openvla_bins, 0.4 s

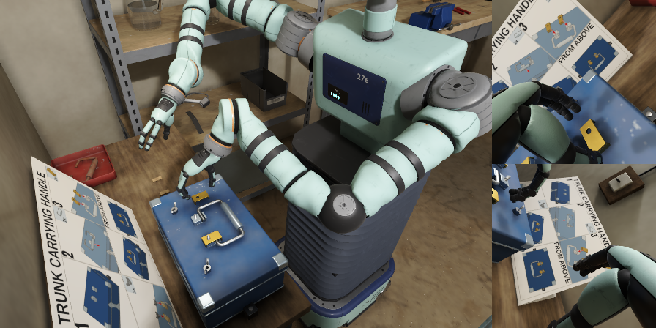R -240 -60 850, -34 84 43, -30 33 -89, 81, tips 13 -10 103, 18 86 105, 3 89 105. L -113 59 769, 2 76 65, 86 -34 37, 52, tips 13 -7 105, 20 -72 106, 5 -72 106. Base. Camera 690, -2 -76 -65

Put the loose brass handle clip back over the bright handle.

128 128 128 128 128 128 255 128 128 128 128 128 128 128 128 128 128 128 127 128 128 128 167 128 128 128 128 128 128 128 128 128 128 128 128
